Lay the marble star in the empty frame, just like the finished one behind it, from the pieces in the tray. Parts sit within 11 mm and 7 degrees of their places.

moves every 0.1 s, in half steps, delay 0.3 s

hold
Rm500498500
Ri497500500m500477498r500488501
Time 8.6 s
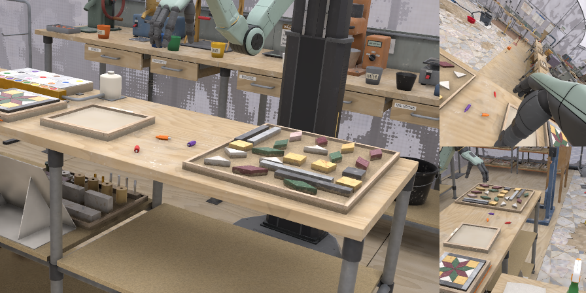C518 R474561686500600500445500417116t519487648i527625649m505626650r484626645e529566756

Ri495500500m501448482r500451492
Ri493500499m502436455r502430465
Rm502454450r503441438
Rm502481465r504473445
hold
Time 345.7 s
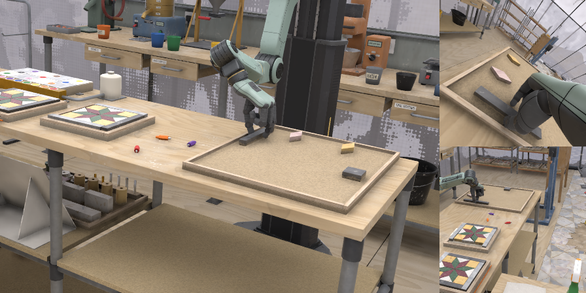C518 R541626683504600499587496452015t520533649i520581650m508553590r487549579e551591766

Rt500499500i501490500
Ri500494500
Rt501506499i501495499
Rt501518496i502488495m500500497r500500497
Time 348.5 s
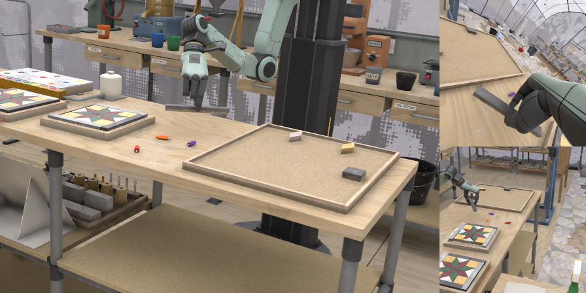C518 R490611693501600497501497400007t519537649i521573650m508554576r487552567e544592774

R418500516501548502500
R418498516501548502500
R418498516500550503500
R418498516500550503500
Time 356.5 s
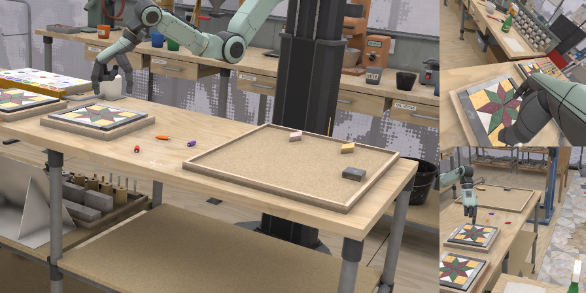C518 R428604696510599500401510496057t519504649i519609650m508552590r487548579e514573752

R616484447498450501500t501493498i501507498
R617486449498452501500t500496499
R616484447497452502500
R615484449497452502500t500499500
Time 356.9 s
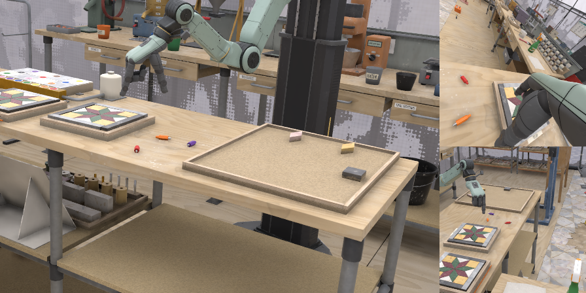C518 R453600685506600503409506460077t520490648i520620650m508552590r487548579e527581754

R608484454497454502500
R599486458497458500500
R586488461497464500500
R573492466497470500500
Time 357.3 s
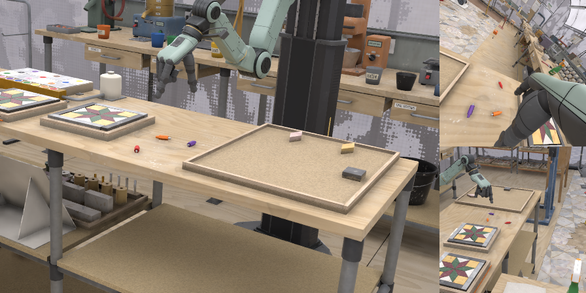C518 R475597676502600503425503433081t519487647i520621650m508552590r487548579e538585755

R556494474497476500500
R539494482497482500500
R526496488499490498500
R513498495499494498500
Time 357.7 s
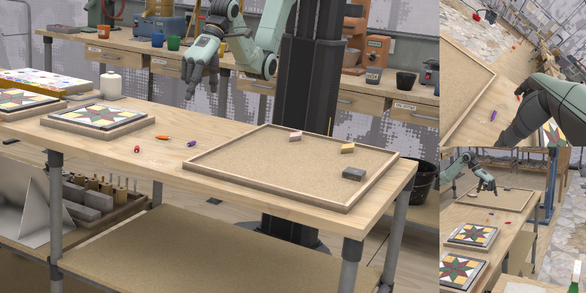C518 R496594667499600501448501414081t520487647i520621650m508552590r487548579e543586755

hold
hold
hold
hold
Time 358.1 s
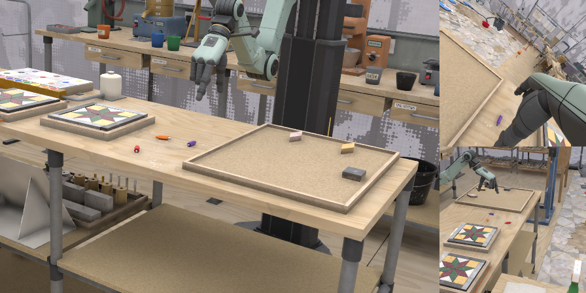C518 R501594664499600500455500411081t520487647i520621650m508552590r487548579e544587754

hold
hold
hold
hold
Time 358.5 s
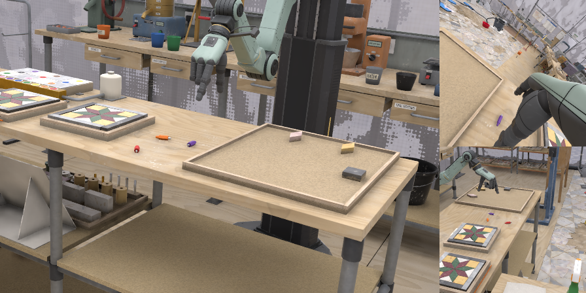C518 R501594664500600500455500411081t520487647i520621650m508552590r487548579e544587754

hold
hold
hold
hold
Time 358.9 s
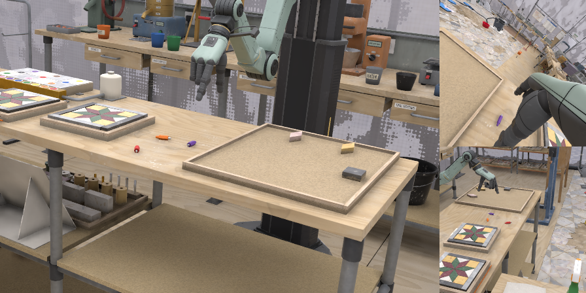C518 R501594664500600500455500411081t520487647i520621650m508552590r487548579e544587754

done
